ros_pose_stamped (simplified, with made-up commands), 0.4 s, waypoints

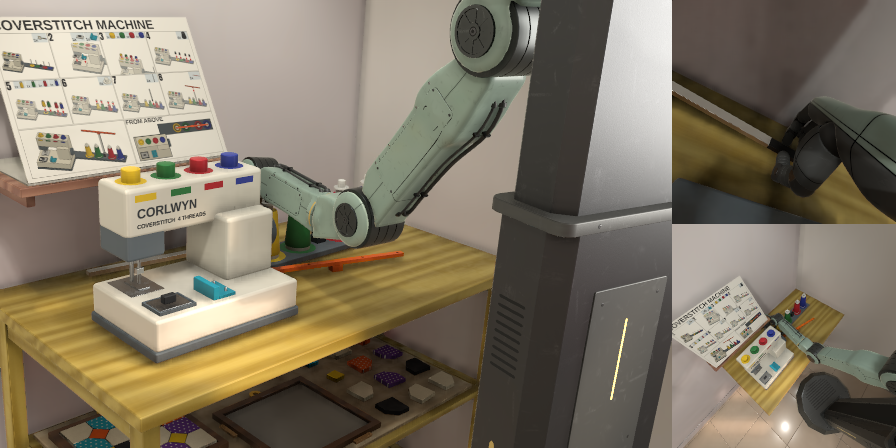R 808 126 2, 11 13 -99, 99 11 13, 4, tips 23 39 128, 25 70 130, 8 54 76, -13 51 68. Base. Camera -704 752 615, 80 -51 -31, -52 -85 6
pose: {position: {x: 0.8077, y: 0.1256, z: 0.0024}, orientation: {x: -0.661, y: -0.746, z: -0.086, w: 0.002}}
gripper: {position: 0.0035}
thumb: {thumb_x: 0.0226, thumb_y: 0.0391, thumb_z: 0.1283}
index: {index_x: 0.0247, index_y: 0.0698, index_z: 0.1304}
middle: {middle_x: 0.0081, middle_y: 0.0536, middle_z: 0.0763}
ring: {ring_x: -0.0134, ring_y: 0.0507, ring_z: 0.0683}
base: {forward: 0.0000, left: 0.0000, turn_left: 0.000}

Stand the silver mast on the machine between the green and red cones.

pose: {position: {x: 0.8066, y: 0.1156, z: 0.0231}, orientation: {x: -0.641, y: -0.765, z: -0.065, w: -0.005}}
gripper: {position: 0.0005}
thumb: {thumb_x: 0.0233, thumb_y: 0.0426, thumb_z: 0.1266}
index: {index_x: 0.0249, index_y: 0.0668, index_z: 0.1288}
middle: {middle_x: 0.0081, middle_y: 0.0535, middle_z: 0.0762}
ring: {ring_x: -0.0134, ring_y: 0.0505, ring_z: 0.0683}
base: {forward: 0.0001, left: 0.0000, turn_left: 0.000}
